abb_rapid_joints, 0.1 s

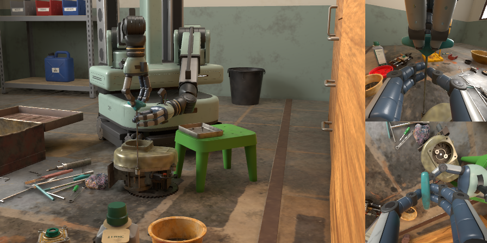R joints 18 95 197 0 -95 -128, 635 -359 341, 0 0 -100, -34 94 0, 10, tips 0 -15 145, 12 13 146, -12 13 146. L joints -31 69 201 106 -41 -25, 631 -353 277, 34 -93 -11, -94 -34 0, 1, tips 0 9 145, 12 -9 147, -12 -9 146. Torso joints 18. Camera 1989 -900 585, -87 45 -21, 46 89 0
T_ROB_R: MoveAbsJ [18.0,95.4,197.3,0.2,-95.5,-127.7], vmax, fine, tool0;
T_ROB_R: g_MoveTo 10.5;
T_ROB_R: Set_thumb [0.0,-14.5,144.9];
T_ROB_R: Set_index [11.5,13.2,146.2];
T_ROB_R: Set_middle [-11.5,12.9,146.5];
T_ROB_L: MoveAbsJ [-30.6,68.9,200.5,105.8,-41.0,-25.5], vmax, fine, tool0;
T_ROB_L: g_MoveTo 0.6;
T_ROB_L: Set_thumb [0.0,8.8,145.3];
T_ROB_L: Set_index [11.5,-8.8,146.5];
T_ROB_L: Set_middle [-11.5,-9.0,146.0];
Set_torso [17.6];

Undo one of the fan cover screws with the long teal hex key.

T_ROB_R: MoveAbsJ [18.0,95.7,197.9,0.2,-95.8,-127.0], vmax, fine, tool0;
T_ROB_R: g_MoveTo 9.9;
T_ROB_R: Set_thumb [0.0,-16.1,145.0];
T_ROB_R: Set_index [11.5,13.7,146.2];
T_ROB_R: Set_middle [-11.5,13.4,146.5];
T_ROB_L: g_MoveTo 0.1;
T_ROB_L: Set_thumb [0.0,3.1,143.0];
T_ROB_L: Set_index [11.5,-4.5,144.8];
T_ROB_L: Set_middle [-11.5,-5.6,144.9];
